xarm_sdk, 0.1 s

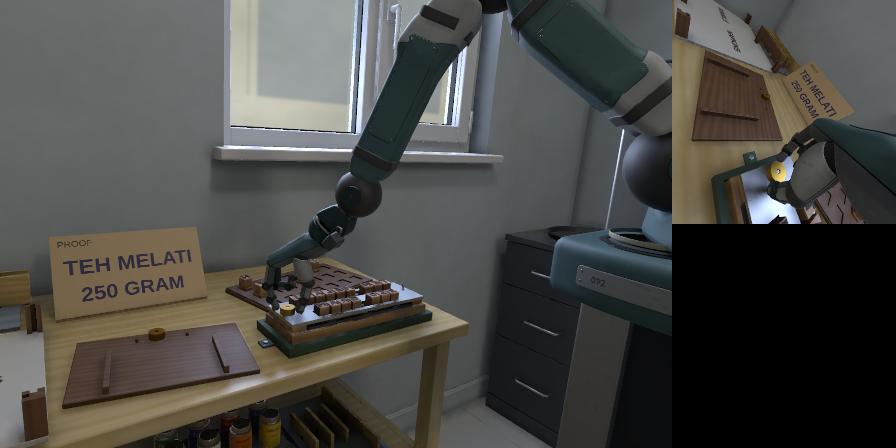R 368 -430 66, 0 0 -100, 56 -83 0, 16, tips 12 25 124, 19 68 125, 7 44 71. Base. Camera 724 214 365, -56 -80 -20, -82 56 5
arm.set_servo_cartesian([368.2, -429.8, 66.5, 179.9, 0.0, 34.1])
arm.set_gripper_position(141)
arm.move_thumb(11.5, 25.1, 123.9)
arm.move_index(19.3, 68.4, 125.2)
arm.move_middle(6.9, 43.7, 70.8)
base.move(0.0, 0.0, 0.0)

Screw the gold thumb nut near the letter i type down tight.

arm.set_servo_cartesian([368.6, -428.8, 66.1, 179.9, 0.0, 34.0])
arm.set_gripper_position(60)
arm.move_thumb(-1.7, 32.2, 123.9)
arm.move_index(31.6, 61.3, 125.2)
arm.move_middle(6.8, 43.7, 70.9)
base.move(0.1, 0.0, 0.0)
